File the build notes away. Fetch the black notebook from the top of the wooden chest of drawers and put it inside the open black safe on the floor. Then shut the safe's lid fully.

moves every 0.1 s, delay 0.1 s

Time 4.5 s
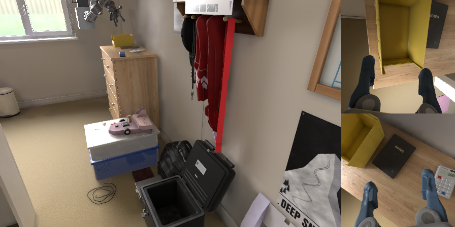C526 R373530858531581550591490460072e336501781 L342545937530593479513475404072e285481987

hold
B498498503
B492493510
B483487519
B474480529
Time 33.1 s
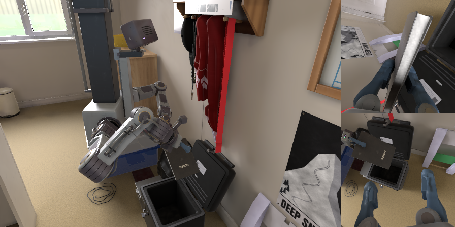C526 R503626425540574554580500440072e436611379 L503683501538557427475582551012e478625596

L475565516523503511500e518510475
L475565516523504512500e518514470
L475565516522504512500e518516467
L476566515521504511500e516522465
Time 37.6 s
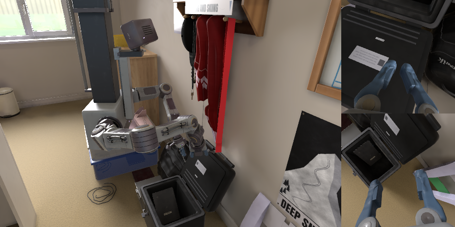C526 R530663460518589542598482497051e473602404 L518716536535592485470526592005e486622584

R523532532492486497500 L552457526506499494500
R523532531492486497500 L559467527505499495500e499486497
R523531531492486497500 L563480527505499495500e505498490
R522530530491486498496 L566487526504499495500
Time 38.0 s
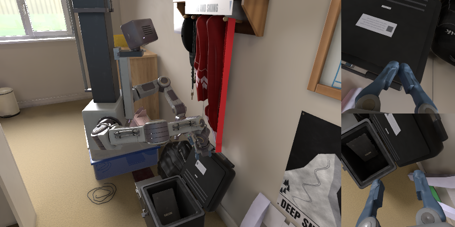C526 R537673470514592536597480514048e483605419 L533702543541591491471522593000e485613584

R520528528492487498500 L565493526504499496500
R517524525493489498500 L561496524504500496500
R513518518495492498500 L549498520503500497500
R509512513497494498500 L536498513502500497500
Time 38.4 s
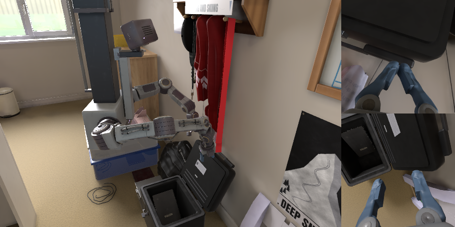C526 R544682479511595529594480529044e488610436 L554698551545589495471519594000e488615579

L521499508
hold
hold
hold
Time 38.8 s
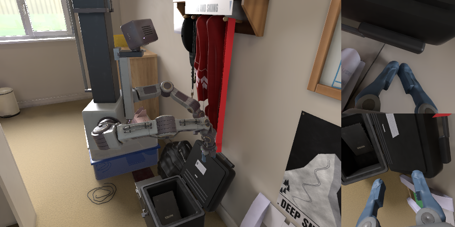C526 R546685482511596527592480534044e489612442 L563698555547588497472519594000e490618574

hold
hold
hold
hold
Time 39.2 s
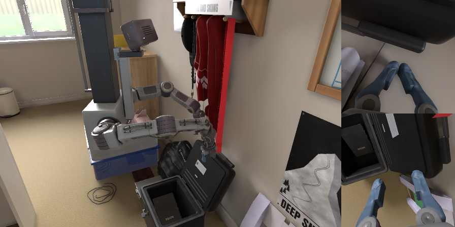C526 R546685482511596527592480534044e489612442 L563698555547588497472519594000e490618574

hold
hold
L503505501
L505510502
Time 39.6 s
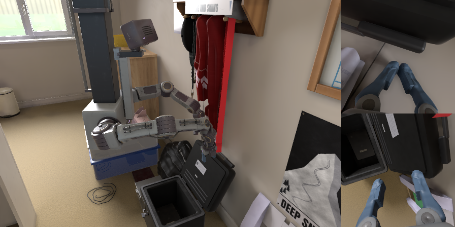C526 R546685482511596527592480534044e489612442 L563698555547588497472519594000e490618574

L505519502
L504525502
L502526501
R499500500 L500522500
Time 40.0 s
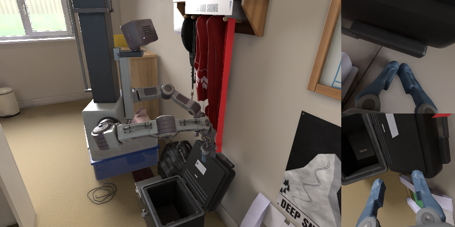C526 R546685482511596527592480534044e489612442 L565703555547588497472519594000e491622572

L496512498
R499500499 L490502496
L480490492499500502500
R498501500499500500500 L469482488498500504500
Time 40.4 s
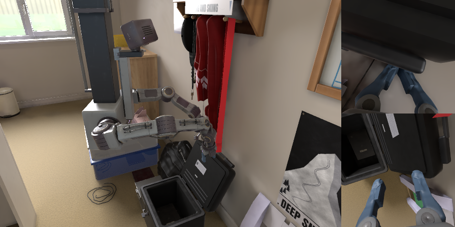C526 R546685482511596527592480534044e489612442 L564708555547588497472519594000e491625571

L457475482498500505500
R496501500 L449473479497500506500e487469525
L445475477497500507500
L443478476497501507500
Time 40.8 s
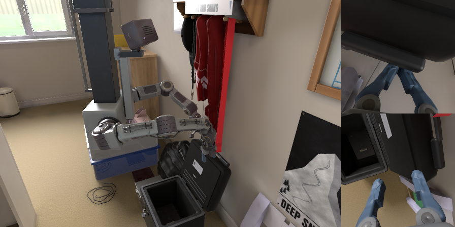C526 R546685482511596526592480535044e489612442 L554701551544590496470519594000e488616577

R498501499 L445482477497501507500
R498502499 L448486478497501506500
R499505500 L459491483498500505500
R500509502500500500497 L470495488499500504500
